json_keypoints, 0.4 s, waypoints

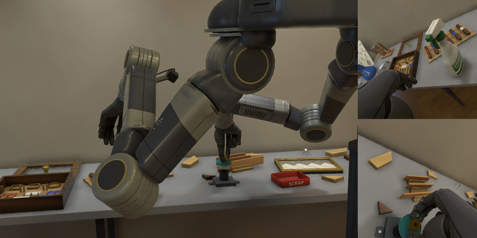R 508 -141 95, 0 0 -100, 56 -83 0, 22, tips 15 28 124, 24 64 126, 7 65 126, -10 40 66, -21 39 60. L 429 260 225, 0 0 -100, -100 0 0, 96, tips 15 12 123, 21 -106 124, 4 -106 125, -13 -107 122, -28 -104 102. Base. Camera -469 762 487, 79 -58 -20, -60 -80 -3
{"right": {"points": [508.4, -140.4, 214.6, 496.7, -123.3, 94.6, 520.1, -157.7, 94.7], "thumb": [14.9, 27.8, 124.3], "index": [24.2, 64.0, 125.9], "middle": [6.6, 65.0, 125.7], "ring": [-10.2, 40.0, 65.8], "little": [-21.3, 38.6, 59.9]}, "left": {"points": [428.8, 260.2, 344.9, 370.5, 260.0, 225.0, 486.5, 260.0, 224.8], "thumb": [15.0, 12.0, 123.1], "index": [21.1, -105.7, 124.2], "middle": [4.0, -106.2, 125.3], "ring": [-12.5, -106.9, 121.5], "little": [-28.1, -104.4, 102.2]}, "base": [0.0, 0.0, 0.000]}

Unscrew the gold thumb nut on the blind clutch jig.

{"right": {"points": [509.1, -141.5, 214.1, 501.8, -132.0, 94.1, 516.1, -151.6, 94.1], "thumb": [15.9, 39.4, 121.7], "index": [23.3, 56.8, 124.1], "middle": [6.3, 58.8, 123.8], "ring": [-10.2, 41.0, 63.8], "little": [-21.3, 39.6, 57.9]}, "left": {"points": [428.7, 259.6, 344.5, 370.6, 259.5, 224.6, 486.6, 259.5, 224.5]}, "base": [-0.1, 0.3, 0.001]}
